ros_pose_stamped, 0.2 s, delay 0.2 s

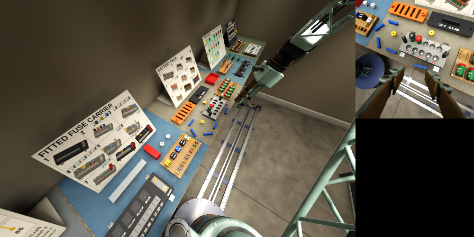R 707 236 974, -25 27 -93, 94 30 -16, 64. Base. Camera 41 252 1513, 50 34 -80, 57 -82 0
pose: {position: {x: 0.7074, y: 0.2362, z: 0.9737}, orientation: {x: -0.591, y: -0.785, z: -0.033, w: 0.182}}
gripper: {position: 0.0637}
base: {forward: 0.0000, left: 0.0000, turn_left: 0.000}

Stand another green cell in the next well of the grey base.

pose: {position: {x: 0.7037, y: 0.1236, z: 0.9548}, orientation: {x: -0.658, y: -0.749, z: -0.007, w: 0.078}}
base: {forward: -0.0002, left: 0.0000, turn_left: 0.000}
